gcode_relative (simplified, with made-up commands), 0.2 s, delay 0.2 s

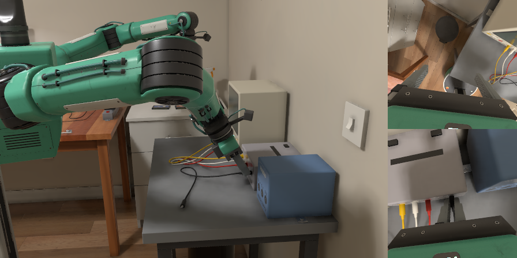R 624 -275 51, 48 -14 -86, -27 -96 0, 10. L 639 254 252, 0 0 -100, 0 -100 0, 110. Base. Camera 189 -1093 470, 31 90 -30, 94 -33 -2

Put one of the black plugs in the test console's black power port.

T1 G91 G1 X0.0 Y0.0 Z0.0 A0.0 B0.0 C0.0 S24.2
M100 (base) -0.3 0.1 0.0
